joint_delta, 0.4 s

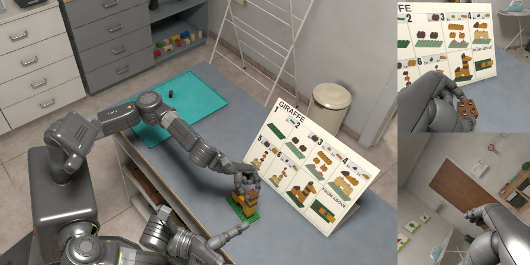R joints 77 20 13 133 -20 -101 77, 450 -446 424, 99 -11 6, -12 -99 10, 96, tips 15 -12 123, 21 106 124, 4 106 125, -13 107 122, -28 104 102. L joints 108 4 -85 80 54 -63 110, 616 -170 142, 14 -62 -77, -98 -21 -1, 15, tips 17 -26 124, 16 -66 125, 7 -45 63, -10 -43 56, -22 -42 51. Torso joints 160. Base. Camera 220 -716 1174, 24 62 -75, 94 -35 0

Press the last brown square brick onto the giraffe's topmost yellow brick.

R500500501498501502501500t500500500 L490497493497494501501485t502473491i504526490m500500500r500501500l501500501 B500500500
